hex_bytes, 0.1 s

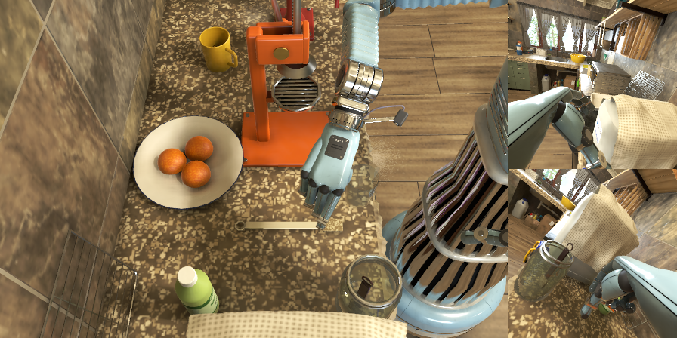R 86 797 401, -6 99 -8, -39 -10 -92, 15, tips 17 62 127, 16 116 127, 7 70 81, -9 63 72, -20 61 63. L 240 568 171, -74 67 5, -2 -9 100, 108, tips 16 -23 126, 25 -155 127, 7 -155 127, -11 -156 122, -28 -156 103. Camera 983, -6 85 53, 100 7 0

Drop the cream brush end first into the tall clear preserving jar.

7D57AA8847F274D77DDD9800800800800800800800800800800800800800800800800800800800800800000800800800800800800800800800800800800800800800
